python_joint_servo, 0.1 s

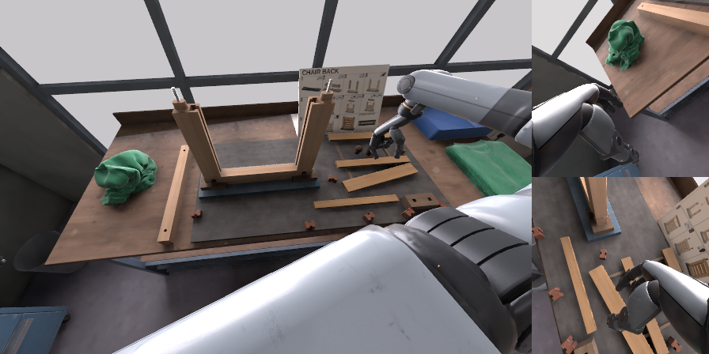R joints -35 95 20 93 107 -80 -24, 329 -587 168, -61 -2 -79, 75 33 -58, 27, tips 17 17 123, 26 77 125, 6 44 75, -13 40 67. L joints -3 37 35 112 48 -100 -32, 410 557 173, -14 18 -97, -94 28 19, 80, tips 17 1 123, 28 -94 125, 6 -95 125, -17 -95 121. Torso joints 688. Base. Head -24 55. Camera 116 -29 632, 52 -23 -82, -41 -91 0
right.servo_j([-0.607, 1.665, 0.356, 1.618, 1.874, -1.397, -0.412])
right.gripper.move(0.027)
right.move_thumb(0.017, 0.017, 0.123)
right.move_index(0.026, 0.077, 0.125)
right.move_middle(0.006, 0.044, 0.075)
right.move_ring(-0.013, 0.040, 0.067)
left.servo_j([-0.045, 0.645, 0.619, 1.951, 0.835, -1.744, -0.557])
left.gripper.move(0.080)
left.move_thumb(0.017, 0.001, 0.123)
left.move_index(0.028, -0.094, 0.125)
left.move_middle(0.006, -0.095, 0.125)
left.move_ring(-0.017, -0.095, 0.121)
torso.move(0.688)
base.move(0.000, 0.000, 0.000)
head.move(-0.418, 0.960)

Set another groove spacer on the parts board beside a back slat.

right.servo_j([-0.606, 1.706, 0.304, 1.556, 1.832, -1.317, -0.192])
right.move_thumb(0.017, 0.016, 0.123)
right.move_index(0.027, 0.077, 0.125)
right.move_middle(0.006, 0.044, 0.074)
left.servo_j([-0.045, 0.644, 0.618, 1.951, 0.834, -1.743, -0.557])
